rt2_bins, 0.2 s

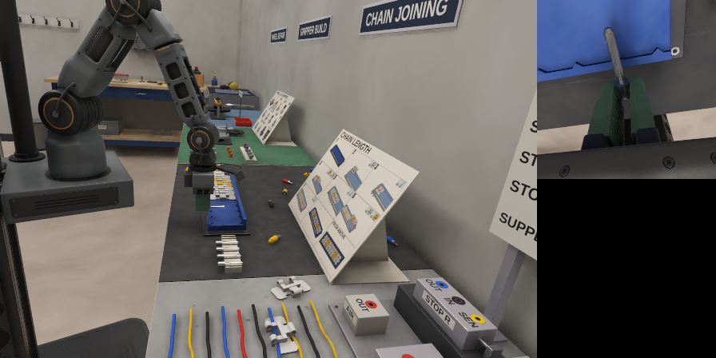R 335 -208 64, 0 -1 -100, -35 -94 1, 10. Base. Camera 7 -1018 456, 52 79 -33, 85 -52 8

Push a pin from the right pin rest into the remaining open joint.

0 135 170 128 128 128 128 254 128 128 128
